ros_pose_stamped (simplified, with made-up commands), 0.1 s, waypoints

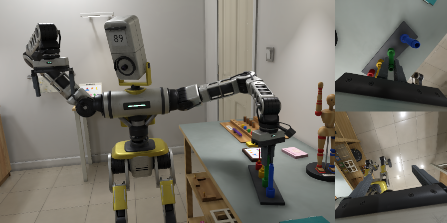R 282 -289 398, 0 0 -100, 0 -100 0, 110. L 432 454 111, -1 0 -100, 23 -97 0, 15. Base. Camera 1336 -9 559, -96 11 -24, 13 99 -5
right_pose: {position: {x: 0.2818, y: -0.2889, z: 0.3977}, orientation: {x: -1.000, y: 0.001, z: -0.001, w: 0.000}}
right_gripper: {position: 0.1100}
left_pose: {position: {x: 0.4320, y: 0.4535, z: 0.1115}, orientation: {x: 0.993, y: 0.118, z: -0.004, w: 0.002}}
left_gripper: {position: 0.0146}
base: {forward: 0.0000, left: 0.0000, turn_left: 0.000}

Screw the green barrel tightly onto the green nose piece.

right_pose: {position: {x: 0.2825, y: -0.2883, z: 0.3976}, orientation: {x: -1.000, y: 0.001, z: -0.001, w: 0.000}}
left_pose: {position: {x: 0.4325, y: 0.4536, z: 0.1117}, orientation: {x: 0.997, y: 0.072, z: -0.003, w: 0.000}}
left_gripper: {position: 0.0205}
base: {forward: -0.0001, left: 0.0000, turn_left: 0.000}
